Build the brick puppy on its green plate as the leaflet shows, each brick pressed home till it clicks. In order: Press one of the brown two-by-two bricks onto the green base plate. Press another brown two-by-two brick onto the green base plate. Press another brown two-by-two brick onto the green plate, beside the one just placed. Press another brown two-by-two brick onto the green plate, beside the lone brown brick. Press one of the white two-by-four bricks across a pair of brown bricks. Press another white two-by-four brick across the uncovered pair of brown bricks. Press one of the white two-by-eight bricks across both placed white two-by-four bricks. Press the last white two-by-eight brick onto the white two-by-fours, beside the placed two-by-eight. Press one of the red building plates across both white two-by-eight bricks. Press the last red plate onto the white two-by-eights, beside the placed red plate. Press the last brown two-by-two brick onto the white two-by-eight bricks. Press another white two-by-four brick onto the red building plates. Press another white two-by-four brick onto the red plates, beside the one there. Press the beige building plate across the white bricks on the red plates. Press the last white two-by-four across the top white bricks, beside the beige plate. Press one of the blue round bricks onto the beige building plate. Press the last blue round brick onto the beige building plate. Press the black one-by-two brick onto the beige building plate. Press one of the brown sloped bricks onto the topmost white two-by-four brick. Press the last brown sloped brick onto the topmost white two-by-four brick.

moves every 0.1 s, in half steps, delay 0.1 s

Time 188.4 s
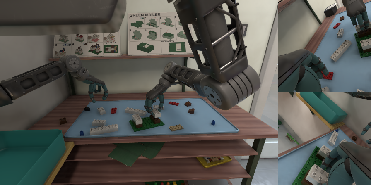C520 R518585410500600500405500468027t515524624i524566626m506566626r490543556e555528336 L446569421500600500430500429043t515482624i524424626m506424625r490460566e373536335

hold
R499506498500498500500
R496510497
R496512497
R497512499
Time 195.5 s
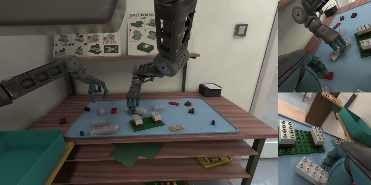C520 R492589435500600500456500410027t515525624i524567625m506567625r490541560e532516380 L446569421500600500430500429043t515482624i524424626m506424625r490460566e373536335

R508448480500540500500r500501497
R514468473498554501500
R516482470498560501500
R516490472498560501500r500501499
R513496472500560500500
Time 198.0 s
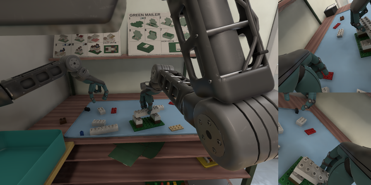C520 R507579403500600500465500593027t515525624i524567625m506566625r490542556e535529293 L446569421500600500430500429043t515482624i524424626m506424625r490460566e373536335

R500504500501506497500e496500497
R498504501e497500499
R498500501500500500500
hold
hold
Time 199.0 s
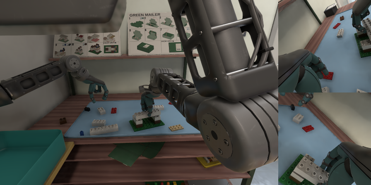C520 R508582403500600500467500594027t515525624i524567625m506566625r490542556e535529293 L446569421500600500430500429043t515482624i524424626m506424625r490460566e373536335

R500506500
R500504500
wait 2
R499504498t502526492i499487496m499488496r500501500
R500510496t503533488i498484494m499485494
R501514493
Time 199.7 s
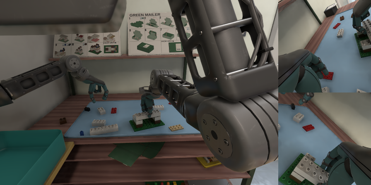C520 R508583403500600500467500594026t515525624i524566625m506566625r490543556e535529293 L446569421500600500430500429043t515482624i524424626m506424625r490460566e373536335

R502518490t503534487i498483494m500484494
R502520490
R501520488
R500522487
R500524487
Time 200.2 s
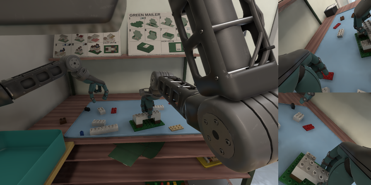C520 R508584403500600502467498594025t515526624i524567625m507566625r490543556e535529292 L446569421500600500430500429043t515482624i524424626m506424625r490460566e373536335

R501526484
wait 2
R500524487496500500500
hold
Rt502525492i498487496m499487495
R499514494t501509498i499495499m500495499
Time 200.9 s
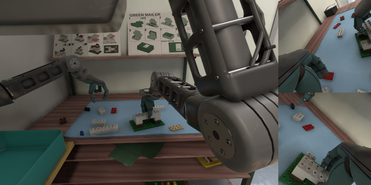C520 R508584403499600502468498595025t515527624i524567625m507567625r490543556e535529292 L446569421500600500430500429043t515482624i524424626m506424625r490460566e373536335

R498504501t500499500i500501500m500501500
R498500501t500497500i500503500m500503500
R500498500t500496500i500505500m500505500
R500488500t500493500i500509500m500509500r500498504
R500476500i500505500m500506500r500499505
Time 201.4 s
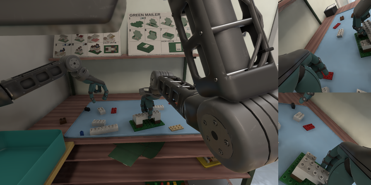C520 R508584403500600500467500595035t515522624i524572625m507572625r490543556e535529293 L446569421500600500430500429043t515482624i524424626m506424625r490460566e373536335

R500470500t500497500r500499505
R500470500r500499505
R500470500r500499504
R498470501i499500500r500499503
R500478500
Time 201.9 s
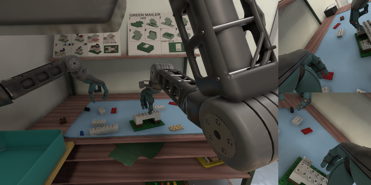C520 R508576403500600500467500595043t515518624i524576625m507576625r490541565e536529293 L446569421500600500430500429043t515482624i524424626m506424625r490460566e373536335

R500486500
hold
hold
hold
Rt500498501i500503500
Rt500486502i500517499m500509500r500500506
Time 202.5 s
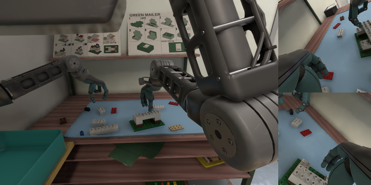C520 R508574403500600500467500595044t515517624i523576625m507576625r490540566e536529293 L446569421500600500430500429043t515482624i524424626m506424625r490460566e373536335

Rt500467497i499536493m499527497r498509529
Rt500456486i498544485m498543489r496547548
Rt500463482m498540485r496581533
Rt498479486i499518488m498523488r498573509
Rt500492493m499512492r502543489
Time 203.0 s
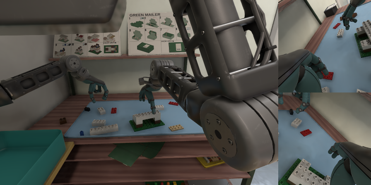C520 R508574403500600500467500595096t514467610i522626610m505625612r486614614e536529293 L446569421500600500430500429043t515482624i524424626m506424625r490460566e373536335

Rt501497496r502517491
Rt501499498
R496500500500496500500t500502502i500500501m500501500r500498503 L496500500500494500500
R486500498500488500500t500506505i499497503m500498502r500496504 L489500501500488500500
R471500494500476500500t500503503i500496504m500495504 L478500500500476500500
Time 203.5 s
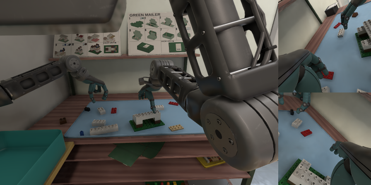C520 R507574403500600500464500593096t515466609i521629608m504630609r487627608e538529293 L445569421500600500432500426043t515482624i524424626m506424625r490460566e374536334

R458502491500464500500t500504503i500497502m500497501 L466500499500466500500
R446502489500454500500t500513508i500492504m500495502 L455500495500456500500
R438502486500446500500t500501501i500499501m500500501e541500544 L448500494500448500500
R430500485500442500500t500506503i500496503m500497502e535504554 L443500492501444502500
R429500486500440500500t500493496i500503499m500500501 L441502493499442503500e507504459
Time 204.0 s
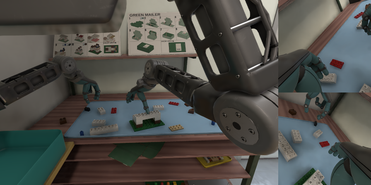C520 R493574400500600500430500572096t515473614i521623612m504625612r488626609e547529302 L434569420501600500465500406043t515482624i524424626m506424625r490460566e376538323

R430502485500440500500 L441500493501442502500e499500471
R429502487498442501500m500501500 L439500494500440500500e501500475
R429502486498442501500 L441500493500442500500e498500483
R429504486500440500500 L443500492500442500500e505500487
R429514486500440500500 L446500495499446503500e502500495
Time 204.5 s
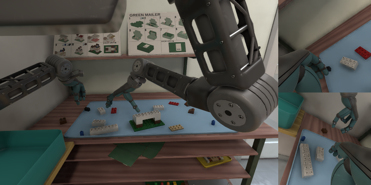C520 R475575396500600500404500528096t515468611i521625611m504625613r488626609e550531320 L419569418501600500515500401043t515482624i524424626m506424625r490460566e376538317

R430530485498442501500 L453502494498452501500e496498502
R434542488498446501500 L461500497501462502500e495500504
R441548489498452501500 L467500496501470502500e504502500
R453544490501460502500 L480500496500478500500
R465538492501470502500 L490500498500488500500
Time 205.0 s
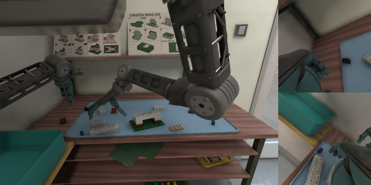C520 R459584393500600500402500483096t515468611i521625611m504625613r488626609e543534335 L410569417500600500546500411043t515482624i524424626m506424625r490460566e377538317

R478530495500480500500 L496500500500494500500
R486520498500490500500
R495510498500496500500
hold
hold
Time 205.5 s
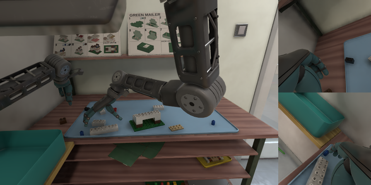C520 R456589393500600500404500473096t515468611i521625611m504625613r488626609e540535338 L409569417500600500548500412043t515482624i524424626m506424625r490460566e377538317

hold
R501508497
R499518494
R499530494
R500534496
R499528498
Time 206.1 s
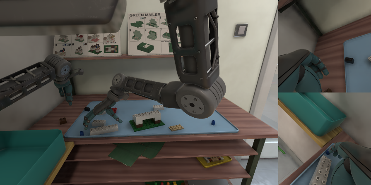C520 R456593392500600500404500473096t515468611i521625611m504625613r488626609e539535338 L409569417500600500548500412043t515482624i524424626m506424625r490460566e377538317

R499516498
R500506500
hold
hold
hold
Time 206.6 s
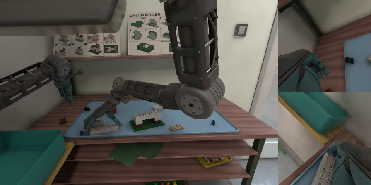C520 R456596392500600500404500473096t515468611i521625611m504625613r488626609e539535337 L409569417500600500548500412043t515482624i524424626m506424625r490460566e377538317

hold
R498502501t500506504i500495504m500496504r500494504
R497504499498498501500
Ri500495504m500495504r500495504
Ri500495504m500494504r500496503
Rt500496497i500495503m500494503r500495503
Rm500495504r500495503
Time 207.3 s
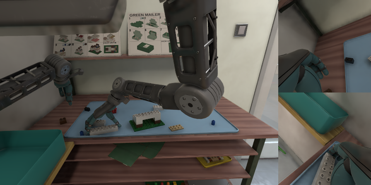C520 R455596392500600499404499472096t515472614i521618617m504617619r488618615e538535338 L409569417500600500548500412043t515482624i524424626m506424625r490460566e377538317

Ri500499500m500495503r500496503
Ri500501499m500495503r500496503
Rt500499499i500502499m500494503r500496503
Ri500501500m500499500
Rt500505504i500497502m500498500r500498501
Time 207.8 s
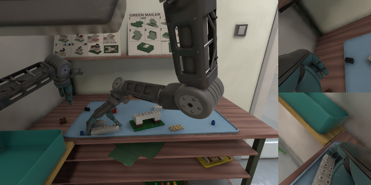C520 R455596392499600499404499472096t515468611i521618617m504611623r488611620e538535338 L409569417500600500548500412043t515482624i524424626m506424625r490460566e377538317

Rt500511507i500493503m500497500
Rt500514507i500491503m500495501
Rt500510504m500492501
R499502498500500500500t499510504i500487505m500485504r500496502
Rt497508503
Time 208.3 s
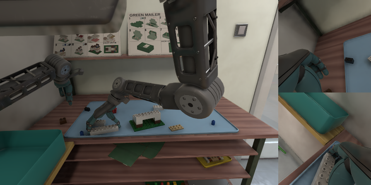C520 R456596392500600500404500472096t517477617i521616618m504615621r488609620e538535338 L409569418500600500548500412043t515482624i524424626m506424625r490460566e377538317

Rt497507502m500484504
R500494500t497507502
R500480500
R504458503
R512438506t496506501i500486505m501484503
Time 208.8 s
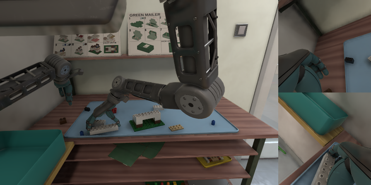C520 R456592392500600499404500472096t516477617i521615618m504614622r488606622e539535338 L409569417500600500548500412043t515482624i524424626m506424625r490460566e377538317

R531428514e526490503
R554426525500498500500
R576438532t496505501i499484505m500483503
R589456541500498500500
R596474542500498500500
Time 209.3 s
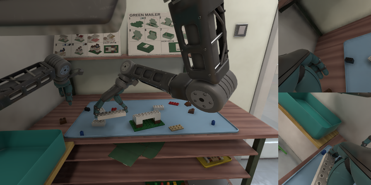C520 R470577398500600500404500471096t516477617i521615618m504615622r488606622e549530340 L409569417500600500548500412043t515482624i524424626m506424625r490460566e377538316

R600488545
R600496545500498500500
R600500545500498500500e533476508
R592502542500498500500e526480507
R580506537500498500500i500484506m500482503
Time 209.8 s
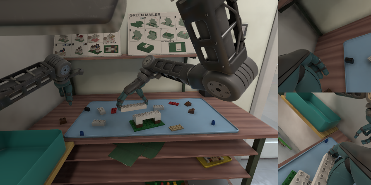C520 R495575408499600500405499470096t516477617i521615618m504615622r488606622e560524342 L409569417500600500548500412043t515482624i524424626m506424625r490460566e377538316

R562514528
R542522518i500483506
R521526507
R506520504
R501510502
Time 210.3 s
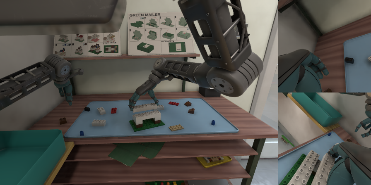C520 R505580412499600500405499469096t516477617i522616619m504614622r488606622e561522343 L409569417500600500548500412043t515482624i524424626m506424625r490460566e377538316

R500504500501498497500 L500500500
R500500500
R500500500500500500500
hold
hold
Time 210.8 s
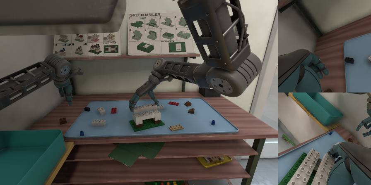C520 R505580412500600500405500469096t516477617i522616619m504614622r488606622e561522343 L409569417500600500548500412043t515482624i524424626m506424625r490460566e377538316

R499510494500498500500
R501518488499496498500
R503520488
R503514492
R502510495
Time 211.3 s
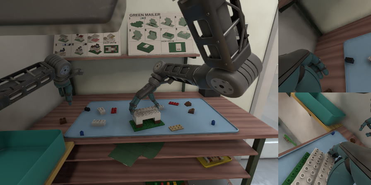C520 R505584411501600499406500467096t516477617i522616619m504614622r488606622e561523342 L409569417500600500548500412043t515482624i524424626m506424625r490460566e377538316

R501506497
R500504500
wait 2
R500502500t497508502i499479506m501480503
R501506497t497516505i499473507m501477504
R502512495t497517505m501476504
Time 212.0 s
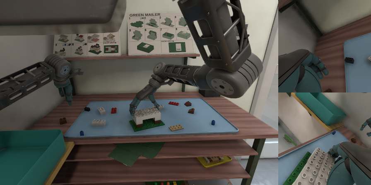C520 R505585410500600500406500467096t516477617i522615619m505614623r488606622e561523342 L409569417500600500548500412043t515482624i524424626m506424625r490460566e377538316

R503516492i499473507
R502518490t497517505m500477503
R504518489
R503520488
R503522488
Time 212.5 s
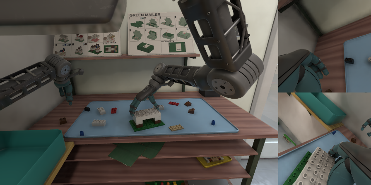C520 R505585410500600500406500467096t514476617i521614619m504613623r488606622e561523341 L409569418500600500548500412043t515482624i524424626m506424625r490460566e377538316

R503522488t502529508i500481506m500484502
hold
hold
R503522488
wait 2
R502512495t504515506i500490504m500492502
R500502500t500499500i500500501m500500501
R501500502t499498499i500502499m500502499r500502499
R500498500t501497497i500503497m500504497r500505497
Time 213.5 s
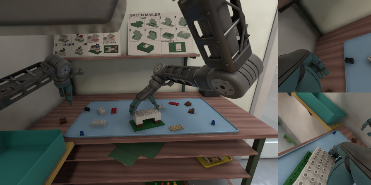C520 R505585410500600500406500467096t515475617i520617618m504615622r488606622e561523342 L409569418500600500548500412043t515482624i524424626m506424625r490460566e377538316

R500488500t502493495i500509492m500510491r500517489
R500476500t501490489i500513488m500514487r500520486
R500466500t499494493i500508493m500509491
R500464500t499498497i501502498
R500462500
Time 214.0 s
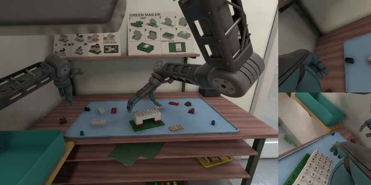C520 R505580410500600500406500467096t515465607i521629607m503629610r488628607e563522342 L409569417500600500548500412043t515482624i524424626m506424625r490460566e377538316

R501464502t500501501
R500472500
R500484500
hold
R500498500
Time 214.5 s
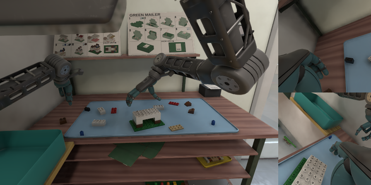C520 R505574410501600500406500467096t515465608i521628608m503629609r488629607e564520342 L409569417500600500548500412043t515482624i524424626m506424625r490460566e377538316

hold
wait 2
Ri499499502m501498501
Rt500505505i498494506m500485506r500492504
Rt501511510i496486511m500442500r499460509
Rt499517512i495483512m501427479r501422486
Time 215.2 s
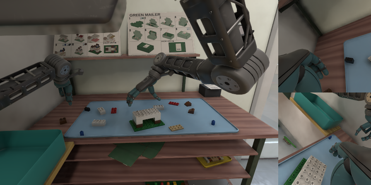C520 R505573410501600500406500467096t515471613i519622615m503603616r487613613e564520342 L409569417500600500548500412043t515482624i524424626m506424625r490460566e377538316

Rt500517510i496484509m503440459r502427463
Rt501511506r500460457
Rt500506502m501492484r501489473
Rm500498495r501498491
Rr501500495
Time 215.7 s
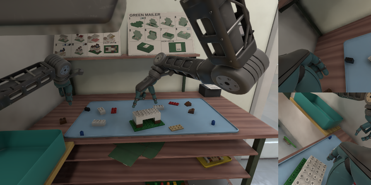C520 R505573410501600500406500467072t515488623i515606624m506544575r490540569e564520342 L409569417500600500548500412043t515482624i524424626m506424625r490460566e377538316

R492500506t500515502i500488502
R481502516500502500500t500517499
R461502530500506500500t500515496i500488500
R442502541501508502500t500510489i500489491
R426502554501510502500t501511484i500489486
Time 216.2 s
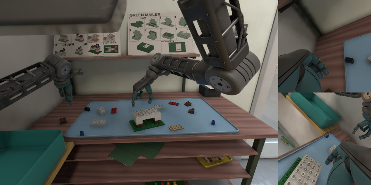C520 R498574415500600500405500470043t515508619i515588623m506543574r490541567e559523347 L409569417500600500548500412043t515482624i524424626m506424625r490460566e377538316

R413502564500512500500t501511487i501489484
R408506571500514500500t501513493i501490491
R406516572500514500500t501510498i502490496
R408530567503514501500t501508499i501494499
R413544564503512501500t501505500i501495500
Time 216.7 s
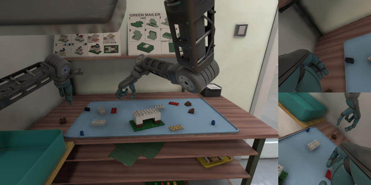C520 R476577433500600499402500481017t517525606i517571608m506543574r490541567e540526363 L409569417500600500548500412043t515482624i524424626m506424625r490460566e377538316

R421550558503512501500i500495500
R433550550500510500500t499497499i500495498m500500499r500500499
R448544539502508499500t500499500i500498500m501500500
R461536530502506499500t500501499i501496499
R474526519t501509497i502490496m500500498r500500497
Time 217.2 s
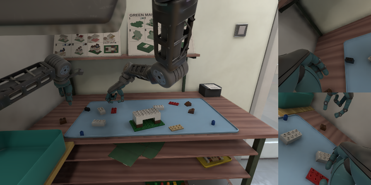C520 R460588444500600500401500489012t517527606i518565607m507543574r490541566e523524373 L409569417500600500548500412043t515482624i524424626m506424625r490460566e377538316

R486516511501502502500t500502499i500498499m499500500r499500500
R495510504t500499501i499504502r500500501
hold
hold
Rt500499501
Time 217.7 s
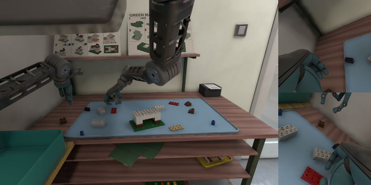C520 R458591446499600500401499489011t517529606i518565608m506543574r490541566e521523374 L409569417500600500548500412043t515482624i524424626m506424625r490460566e377538316

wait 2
R500506496
R499516489501500497500
R501526488
R501530493
R501524497
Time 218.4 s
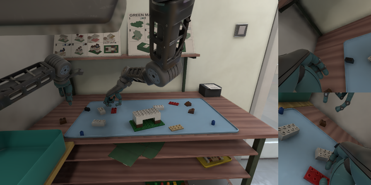C520 R459594444501600500401501489011t517528607i518566608m506543574r490541566e520524373 L409569417500600500548500412043t515482624i524424626m506424625r490460566e377538316

R500514500
hold
R500502500
hold
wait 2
R500506500498502501500
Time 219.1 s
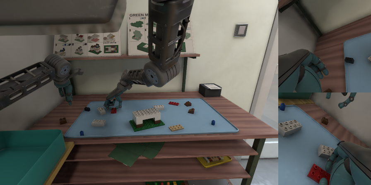C520 R458597444500600500401500489011t517528607i518566608m506543574r490541566e519524373 L409569417500600500548500412043t515482624i524424626m506424625r490460566e377538316

R500512500
R498514501
R498512501
hold
hold
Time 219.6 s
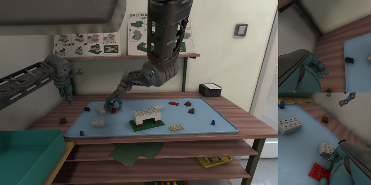C520 R458599444500600500400500490011t518528606i518565607m506543574r490541566e518524374 L409569417500600500548500412043t515482624i524424626m506424625r490460566e377538316

hold
R502502499t500505500i500496501
R502500499
R502500499t500503500i500496501
Rt500500499i500499499
Rt501502498i501497498m501501499r500500498
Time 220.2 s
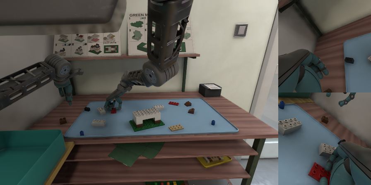C520 R458599444500600500400500490008t517530607i518563608m506543573r490541566e518524374 L409569417500600500548500412043t515482624i524424626m506424625r490460566e377538316

Rt501503498i501497498m501500497r500500497
Rt500504499i500496499m500500497
Rt500502499i500497499m500500497r500500497
Ri500498499m500500497r500500497
R500496500r500501498
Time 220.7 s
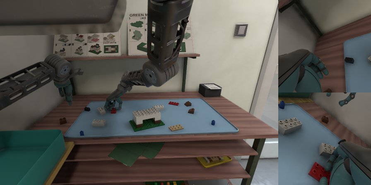C520 R458599444500600500400500490008t518530606i518562607m506543569r490541561e518524374 L409569417500600500548500412043t515482624i524424626m506424625r490460566e377538316

R500490500
R500480500
R500470500
R508456494500498500500m500501500
R523444484500496500500
